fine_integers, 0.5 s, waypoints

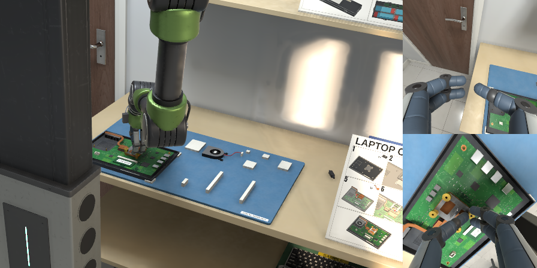R 445 72 899, -3 -4 -100, -69 -73 5, 1, tips 0 -10 145, 12 8 146, -12 7 146. L 461 371 1151, 71 15 -68, 18 -98 -2, 12, tips 0 15 129, 12 -14 130, -12 -14 131. Base. Camera -997 -737 1854, 82 33 -47, 41 -91 7
44503,7156,89903,28746,-11419,-265,65,0,-1020,14507,1151,827,14623,-1152,682,14574,46136,37134,115145,-27915,-2413,-12037,1249,0,1522,12928,1152,-1439,13012,-1151,-1434,13050,0,0,0

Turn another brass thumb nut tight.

44378,7055,89838,28804,-11213,-280,903,0,-1440,14551,1151,1259,14640,-1151,1101,14585,46143,37137,115135,-27997,-2349,-11807,1252,0,1453,12909,1152,-1449,13005,-1151,-1374,13036,35,-11,-4
